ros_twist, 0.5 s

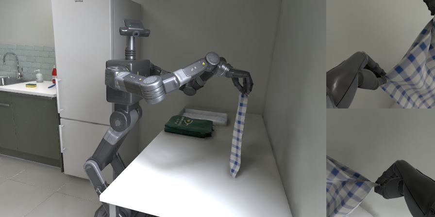R 666 -150 1253, 43 9 -90, 88 19 44, 0, tips 15 35 126, 20 50 126, 4 50 126, -13 47 122, -28 49 110. L 664 98 1222, 42 -15 -90, -84 31 -45, 0, tips 14 -36 126, 21 -50 125, 3 -51 126, -12 -47 121, -28 -49 109. Base. Camera 629 -1311 1450, -29 92 -26, 95 31 4

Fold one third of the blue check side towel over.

right_twist: {linear: {x: -0.091, y: 0.000, z: -0.052}, angular: {x: -0.01, y: 0.06, z: 0.00}}
right_gripper: {position: 0.000}
right_thumb: {thumb_x: 0.000, thumb_y: 0.000, thumb_z: 0.000}
right_index: {index_x: 0.000, index_y: 0.000, index_z: 0.000}
right_middle: {middle_x: 0.000, middle_y: 0.000, middle_z: 0.000}
right_ring: {ring_x: 0.000, ring_y: 0.000, ring_z: 0.000}
right_little: {little_x: 0.000, little_y: 0.000, little_z: 0.000}
left_twist: {linear: {x: -0.084, y: 0.001, z: -0.053}, angular: {x: 0.02, y: 0.05, z: 0.00}}
left_gripper: {position: 0.000}
left_thumb: {thumb_x: 0.000, thumb_y: 0.000, thumb_z: 0.000}
left_index: {index_x: 0.000, index_y: 0.000, index_z: 0.000}
left_middle: {middle_x: 0.000, middle_y: 0.000, middle_z: 0.000}
left_ring: {ring_x: 0.000, ring_y: 0.000, ring_z: 0.000}
left_little: {little_x: 0.000, little_y: 0.000, little_z: 0.000}
cmd_vel: {linear: {x: 0.000, y: 0.000}, angular: {z: 0.000}}
